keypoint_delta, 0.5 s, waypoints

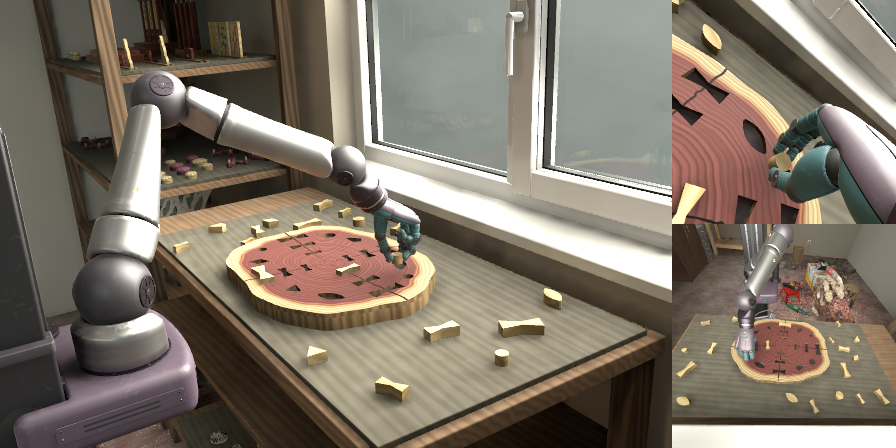R 91 494 1273, 0 100 1, 87 0 49, 15, tips 15 32 124, 22 62 125, 4 62 124, -10 40 67, -22 39 59. Base. Camera 582, -2 31 95, 100 6 0

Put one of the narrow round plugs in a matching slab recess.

R520514477509501510485501494t501511497i499493498m500496498r500500500l500500500 B500500500
